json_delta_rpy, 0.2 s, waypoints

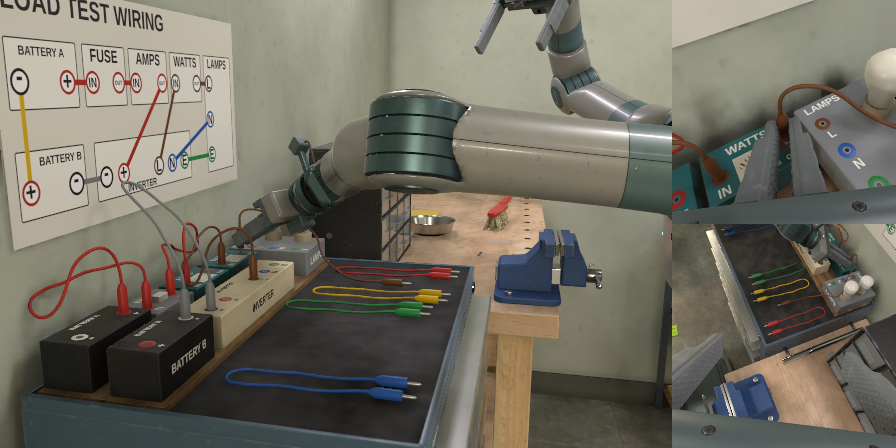R 390 -315 428, 33 56 -76, 86 -51 0, 128. L 834 18 85, 79 -34 -50, -40 -92 -1, 11. Base. Camera 362 1097 344, 26 -94 -20, -96 -27 -1

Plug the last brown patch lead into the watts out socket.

{"right": {"position": {"x": 0.5, "y": -0.1, "z": -0.2}, "rotation": {"roll": -0.1, "pitch": 0.0, "yaw": 0.0}}, "left": {"position": {"x": 0.6, "y": 0.0, "z": -15.8}, "rotation": {"roll": 0.0, "pitch": 0.3, "yaw": 0.0}, "grip": 0.00}}
